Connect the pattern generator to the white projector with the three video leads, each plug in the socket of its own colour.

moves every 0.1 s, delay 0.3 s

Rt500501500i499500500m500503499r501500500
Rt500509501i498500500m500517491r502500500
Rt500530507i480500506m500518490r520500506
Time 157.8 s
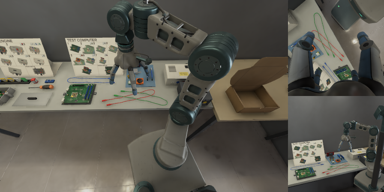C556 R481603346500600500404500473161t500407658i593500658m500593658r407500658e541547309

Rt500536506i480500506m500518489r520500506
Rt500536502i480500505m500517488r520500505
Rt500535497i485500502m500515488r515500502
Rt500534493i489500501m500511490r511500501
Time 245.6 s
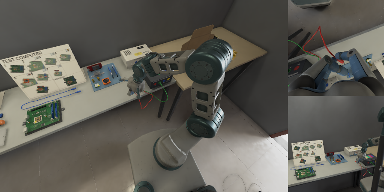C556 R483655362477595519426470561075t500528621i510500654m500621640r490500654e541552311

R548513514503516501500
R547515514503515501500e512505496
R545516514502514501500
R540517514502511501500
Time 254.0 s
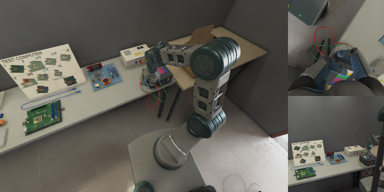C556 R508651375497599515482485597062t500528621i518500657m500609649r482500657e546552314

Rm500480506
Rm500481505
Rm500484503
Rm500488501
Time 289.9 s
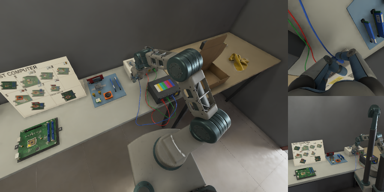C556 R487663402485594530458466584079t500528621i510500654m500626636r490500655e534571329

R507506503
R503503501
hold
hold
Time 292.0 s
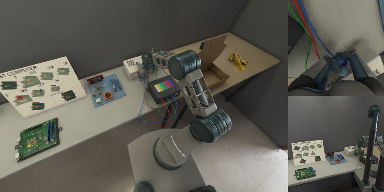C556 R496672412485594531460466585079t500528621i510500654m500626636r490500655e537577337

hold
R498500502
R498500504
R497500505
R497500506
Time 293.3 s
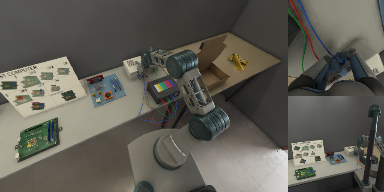C556 R495671415486594530460467585079t500528621i510500654m500626636r490500654e535578339

R500500501
R500500500
R500500499
R500500499
hold
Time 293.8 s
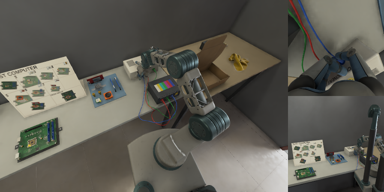C556 R495671415486594531460466585079t500528621i510500654m500626636r490500654e536578339

hold
R500500499
R501500498
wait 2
Ri504500499r496500499
Ri508500500r492500500
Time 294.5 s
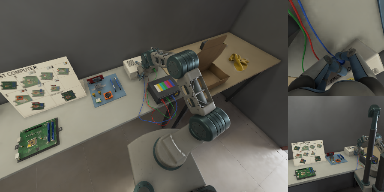C556 R495671415485594531460466585079t500528621i510500654m500626636r490500654e536577338

hold
Ri508500500r492500500
Ri504500502r496500502
Ri501500503r499500503
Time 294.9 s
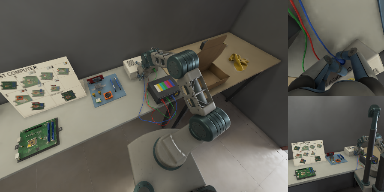C556 R495671414485594531460466585079t500528621i515500654m500626636r485500654e536577338

R500500500i498500502r502500502
Ri498500502r502500502
hold
hold
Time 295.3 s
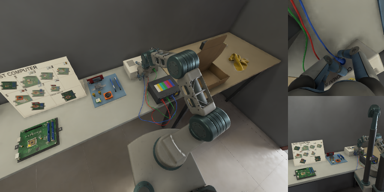C556 R495671414485594531460466585079t500528621i520500656m500626636r480500656e536577338

hold
R500491500
R500480500
R500467502501500501500
R500460505503500501500e506487490
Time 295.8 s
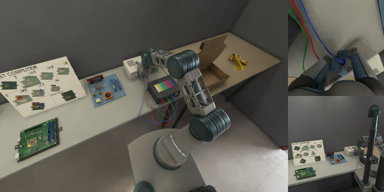C556 R495671414485594531460466585079t500528621i518500658m500626636r482500658e536577338

R499461515506500502500e507491494
R498468524507500504500e506498500
R496481530506500504500
R494493530505500502500
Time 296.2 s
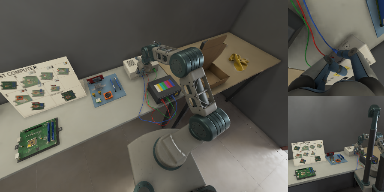C556 R495659415485593533460464584079t500528621i518500658m500626636r482500658e538572335

R492499525
R494500517502500501500
R498500509
hold
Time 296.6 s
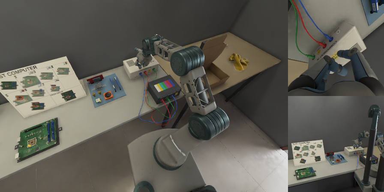C556 R494650427481589541462455581079t500528621i518500658m500626636r482500658e538573338

hold
R499500500
hold
hold
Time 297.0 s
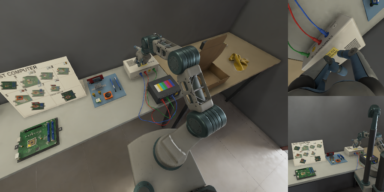C556 R492650432480588542462453580079t500528621i518500658m500626636r482500658e537575342

Ri508500499m500496503r492500499
Rm500484513
Ri508500500m500483513r492500500
Ri508500501m500483512r493500501
Rm500482511
Rm500481509
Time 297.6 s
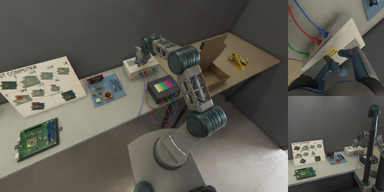C556 R492650432480588542462453580074t500528621i523500657m500621640r477500657e537575342

Rm500481509r498500500
Rm500481507
Rm500480506
Rm500480505
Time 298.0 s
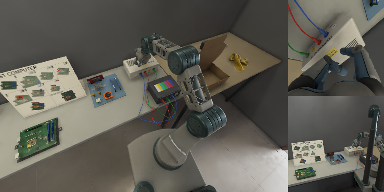C556 R492650432480588542462453580052t500528621i530500658m500599655r471500658e537575342

Rm500480504
Rm500480503
R500500501m500480501
R498501506501500500500m500480500
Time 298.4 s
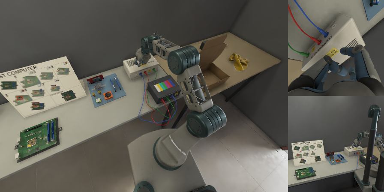C556 R492650432480588542462453580029t500528621i531500658m500576663r469500658e537575342

R496502514502500501500m500482499
R493504522503500501500m500486498
R492505529503500501500m500490498
R491506531503500502500m500492498
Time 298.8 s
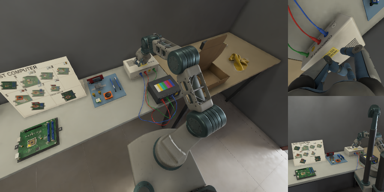C556 R492650433480588543463453580005t500528621i531500658m500552665r469500658e536575342

R491506532504500502500m500493498
R491505532504500502500m500494497e490520522
R490504531504500502500m500495497e490519520
R492504528504500502500m500495497e491518519
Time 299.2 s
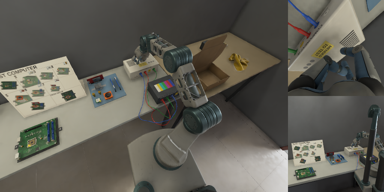C556 R489652444478586546463449578000t500528621i531500658m500537663r469500658e533581350

R494504524m500495497
R495503518502500501500
R496502512502500501500
R498500506
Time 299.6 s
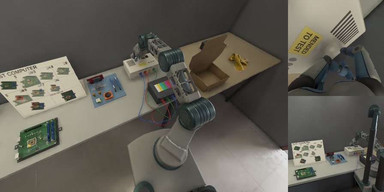C556 R485654457476583550464445575000t500528621i531500658m500530660r469500658e529588359

hold
R500500501
hold
R500500500
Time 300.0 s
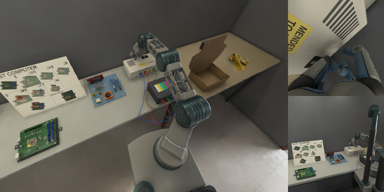C556 R484655463475582552465443574000t500528621i531500658m500528658r469500658e527592363

hold
Rm500491500
Rm500492501
Rm500492501
Rt500501499m500490499
Rm500488498
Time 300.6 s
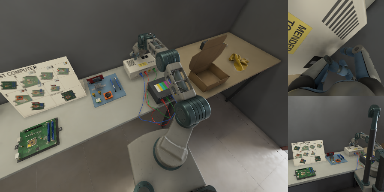C556 R484655463475582552465442574000t500528621i531500658m500526659r469500658e527592363

Rm500486496
Rm500485496
hold
hold
Rm500486495
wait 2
R500500501
R499501503
R498502504499501499500
R497502505
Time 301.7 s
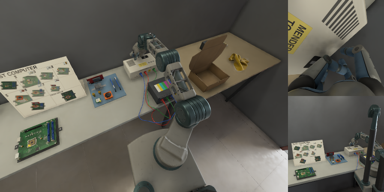C556 R484655463475582552465442574000t500526623i531500658m500526662r469500658e527592363

R496502504
R498502505
R499502505499500500500
R498504504
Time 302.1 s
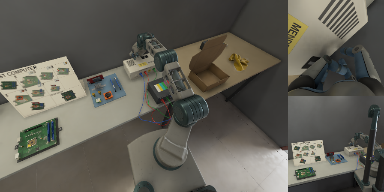C556 R483655465476583551465444575000t500526623i531500658m500526662r469500658e525593365

R498504503499500499500
R499504503
R499505502
R499506501
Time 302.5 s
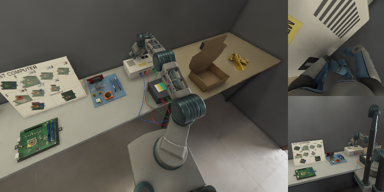C556 R482657467476583550465444576000t500526623i531500658m500526662r469500658e523595367

R500505501
R500505501
R500503501499500500500
R500501500
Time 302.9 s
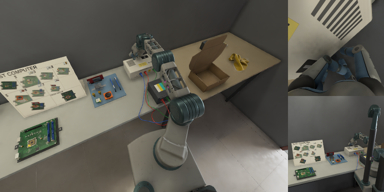C556 R482659467477583550465445576000t500526623i531500658m500526662r469500658e522596368

hold
hold
hold
R501501498
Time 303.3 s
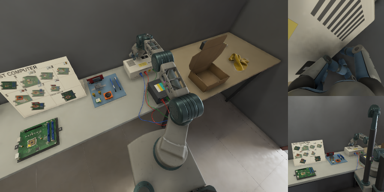C556 R482660468477584549465446576000t500526623i531500658m500526662r469500658e522597368

R502501495
R504501492
R506502488499500499500i500500499r500500499
R508503485r500500499
R510504482496501499500
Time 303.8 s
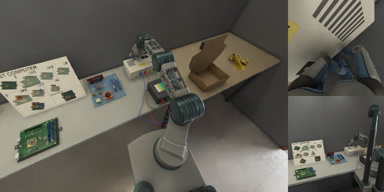C556 R482660467477583550465445576000t500526623i531500658m500526662r469500658e523597368

R512504479495500498500i501500498
R514504477494500498500
R516505475493501497500e509495492
R518507474492502497500
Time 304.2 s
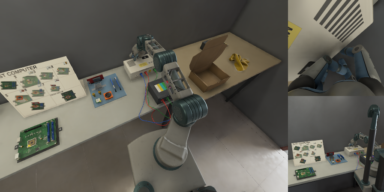C556 R483659464477583550465445575000t500526623i530500658m500526662r469500658e525594364

R519508474492502497500i499500501r499500500
R519509474492502497500i499500502
R518508475493502498500i498500502r498500500
R517506476493502498500i497500501
